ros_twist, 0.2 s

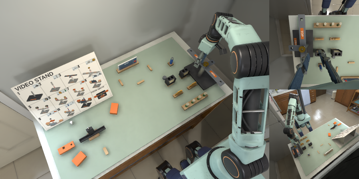R 493 -270 188, 0 1 -100, -24 97 1, 39. Base. Camera 169 357 987, 40 -25 -88, -52 -85 0

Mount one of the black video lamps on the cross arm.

twist: {linear: {x: 0.053, y: 0.185, z: -0.042}, angular: {x: -0.01, y: -0.01, z: 1.63}}
gripper: {position: 0.045}
cmd_vel: {linear: {x: 0.000, y: 0.000}, angular: {z: 0.00}}
